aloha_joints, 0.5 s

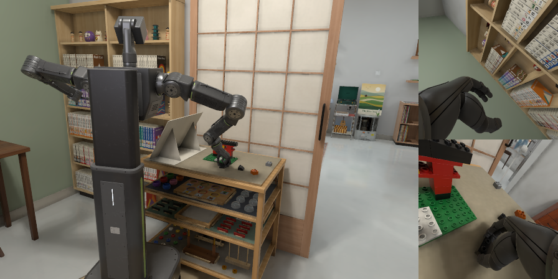R joints 25 75 -75 112 24 -70 147, 337 -413 29, 13 16 -98, 13 -98 -15, 28, tips 12 19 104, 20 60 105, 5 60 105, -8 35 48, -18 34 43. L joints 38 108 -69 117 -15 -54 124, 440 600 346, 54 45 -71, -54 -45 -71, 41, tips 13 -12 104, 20 -66 105, 5 -66 105, -8 -33 55, -18 -33 50. Torso joints 773. Base. Camera -1158 -622 578, 95 19 -25, 20 -98 3
[0.659, 1.882, -1.197, 2.047, -0.261, -0.947, 2.168, 0.51, 0.013, -0.012, 0.104, 0.020, -0.066, 0.105, 0.005, -0.066, 0.105, -0.008, -0.033, 0.055, -0.018, -0.033, 0.050, 0.431, 1.302, -1.309, 1.948, 0.415, -1.220, 2.572, 0.35, 0.012, 0.019, 0.104, 0.020, 0.060, 0.105, 0.005, 0.060, 0.105, -0.008, 0.035, 0.048, -0.018, 0.034, 0.043, 0.773, 0.000, 0.000, 0.000]

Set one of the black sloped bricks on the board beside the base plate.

[0.659, 1.882, -1.198, 2.048, -0.262, -0.947, 2.169, 0.51, 0.013, -0.012, 0.104, 0.020, -0.066, 0.105, 0.005, -0.066, 0.105, -0.008, -0.033, 0.055, -0.017, -0.032, 0.050, 0.432, 1.302, -1.309, 1.949, 0.415, -1.221, 2.571, 0.51, 0.012, 0.012, 0.104, 0.020, 0.066, 0.105, 0.005, 0.066, 0.105, -0.008, 0.033, 0.049, -0.018, 0.034, 0.044, 0.773, 0.000, 0.000, 0.000]
